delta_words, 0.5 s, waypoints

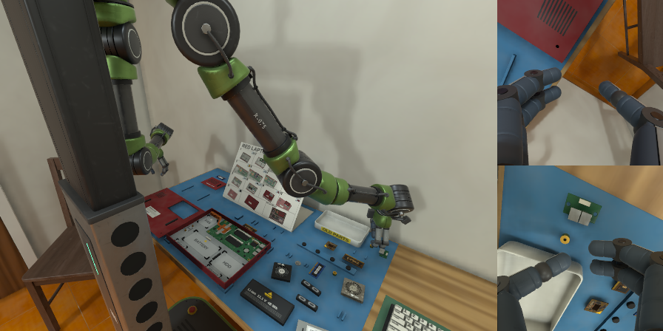R 460 606 662, 0 100 0, -23 0 -97, 18, tips 0 -18 129, 12 17 131, -12 17 131. L -487 543 1121, 0 100 0, -98 0 21, 42, tips 0 30 146, 12 -29 146, -12 -29 147. Base. Camera 652, 0 41 91, 100 0 0

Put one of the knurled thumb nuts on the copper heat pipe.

R right 8 down 35 away 19 cw 18t500500500i500500500m500500500 L right 0 open 1t500500500i500499500m500499500 B500500500
